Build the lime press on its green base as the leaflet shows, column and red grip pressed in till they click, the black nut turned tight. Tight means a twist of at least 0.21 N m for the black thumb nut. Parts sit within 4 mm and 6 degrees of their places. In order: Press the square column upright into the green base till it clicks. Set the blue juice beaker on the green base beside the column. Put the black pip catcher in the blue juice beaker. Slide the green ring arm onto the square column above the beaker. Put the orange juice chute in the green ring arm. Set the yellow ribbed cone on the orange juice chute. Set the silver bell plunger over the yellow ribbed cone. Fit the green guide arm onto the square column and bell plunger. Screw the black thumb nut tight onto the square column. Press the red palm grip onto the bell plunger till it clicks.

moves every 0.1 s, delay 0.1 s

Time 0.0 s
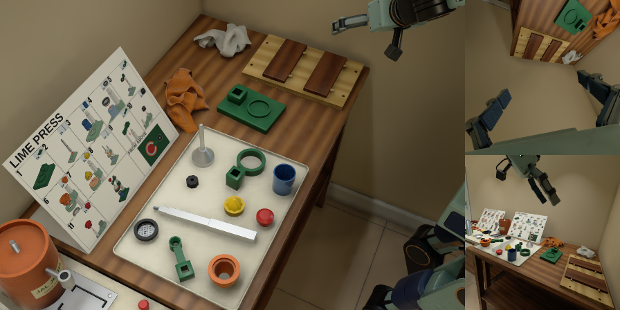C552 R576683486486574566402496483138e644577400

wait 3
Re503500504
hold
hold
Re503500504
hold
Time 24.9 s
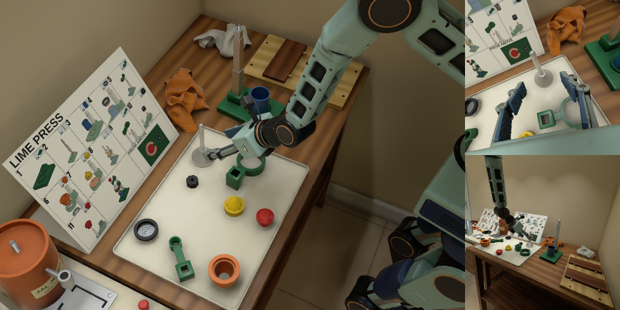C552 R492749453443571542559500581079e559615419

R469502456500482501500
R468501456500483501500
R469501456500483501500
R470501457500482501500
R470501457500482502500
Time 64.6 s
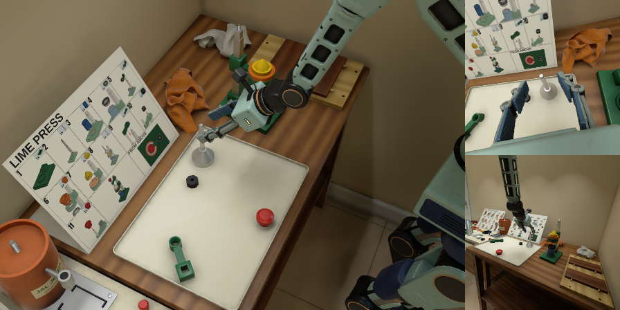C552 R487738461433570524534500594067e568608434

hold
R496507502500500500464
R493514503
R492519503
R492518503
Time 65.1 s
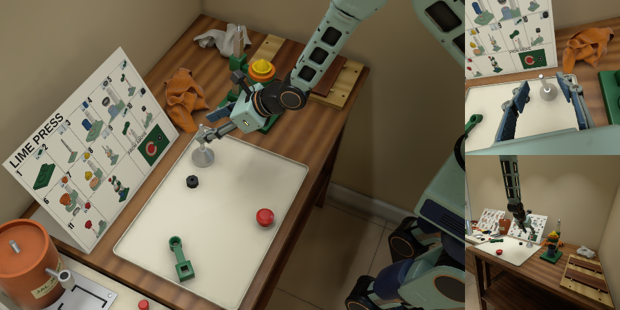C552 R486741461433570524534500594058e566611435

R493516503
R494513503
R497507501
R499502500
hold
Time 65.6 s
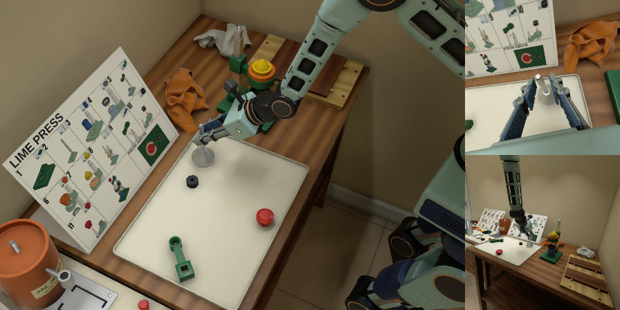C552 R482749463433570524534500594031e561618437

hold
R500500500500500500476
hold
hold
hold
hold
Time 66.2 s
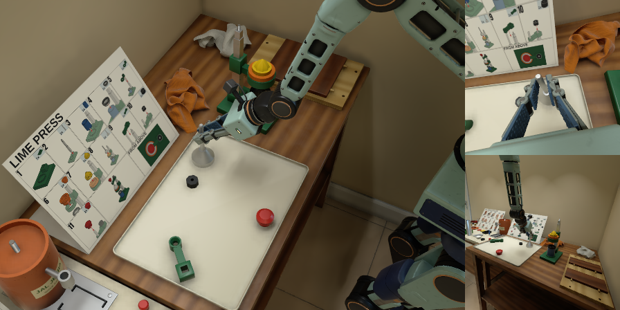C552 R482749463433570524534500594013e561618437

hold
R501494500
R502483501
R509472504500501500500
R519465508500504501500
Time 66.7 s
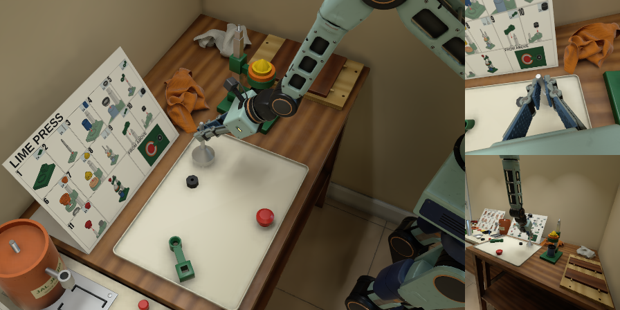C552 R483746463433570524534500594011e563616436

R528464513500505500500
R532464517500506500500
R532466519500507500500
R532466521500507500500
R532465522500507500500
